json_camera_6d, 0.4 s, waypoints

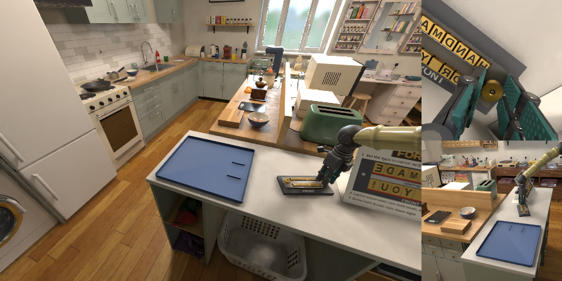R 520 172 736, 0 81 59, 94 -20 27, 27. Base. Camera 1507, 0 -81 -59
{"arm": {"position": [0.520, 0.172, 0.736], "rotation": [-0.335, -0.556, 0.761, 0.942, -0.197, 0.271], "gripper": 0.027}, "base": [0.000, 0.000, 0.000]}

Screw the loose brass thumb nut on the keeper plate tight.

{"arm": {"position": [0.519, 0.172, 0.736], "rotation": [-0.492, -0.513, 0.703, 0.870, -0.290, 0.398], "gripper": 0.020}, "base": [0.000, 0.000, 0.000]}
